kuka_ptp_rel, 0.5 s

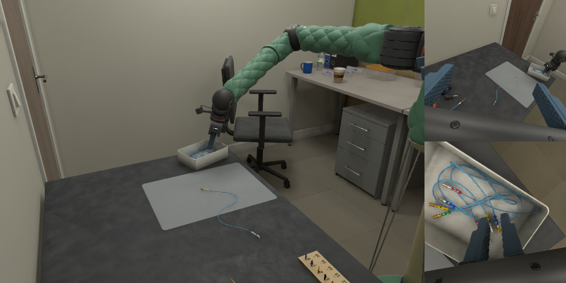R joints 93 102 -117 113 -116 61 59, 499 -754 46, 19 -20 -96, -63 -78 4, 17. L joints 48 35 -22 141 -111 71 15, 583 55 513, 48 -83 -29, -87 -49 -6, 110. Torso joints 713. Camera 1203 325 637, -50 -76 -41, -83 56 -2

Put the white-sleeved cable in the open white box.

R: PTP_REL {A1 3.71, A2 -0.46, A3 3.76, A4 6.51, A5 1.17, A6 9.45, A7 6.06}
R: GRIP(33.6)
L: PTP_REL {A1 0.10, A2 -0.09, A3 -0.10, A4 -0.21, A5 0.01, A6 0.01, A7 -0.08}
